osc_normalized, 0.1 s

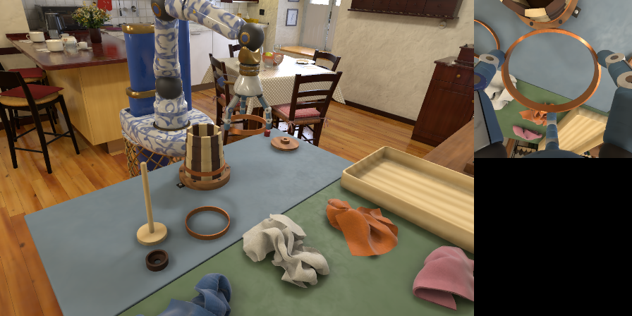R 507 24 232, 1 -1 -100, 5 100 -1, 131, tips 0 -76 146, 63 34 146, -65 34 147. Base. Camera 1162 -596 598, -65 58 -49, 65 76 4

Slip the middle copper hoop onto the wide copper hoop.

[-0.107, -0.078, -0.006, 0.000, 0.000, 0.000, -0.64, 0.000, 0.000, 0.000, 0.000, 0.000, 0.000, 0.000, 0.000, 0.000, 0.000, 0.000, 0.000]
